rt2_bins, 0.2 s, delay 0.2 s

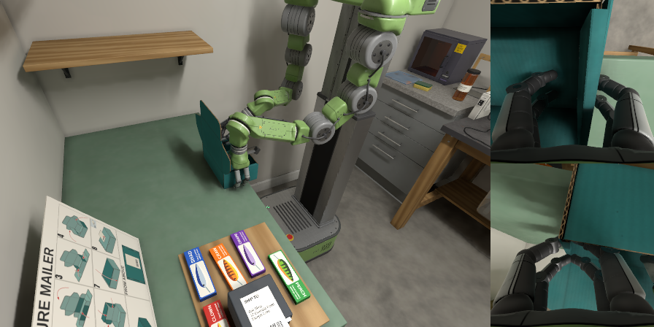R 483 -86 897, 78 -7 -62, -6 98 -19, 5, tips 18 -14 145, 18 7 147, -18 3 146, -18 -8 146. L 492 113 836, 1 -5 -100, 0 100 -5, 45, tips 19 30 146, 18 -31 147, -18 -31 147, -18 30 146. Base. Camera 831 803 1550, -37 -68 -64, -89 44 4

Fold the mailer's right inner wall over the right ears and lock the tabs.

0 131 128 130 135 141 125 235 128 127 129 128 129 129 128 129 128 128 126 129 128 134 138 130 129 129 255 128 112 120 128 149 116 128 149 117 128 107 116 128 128 128
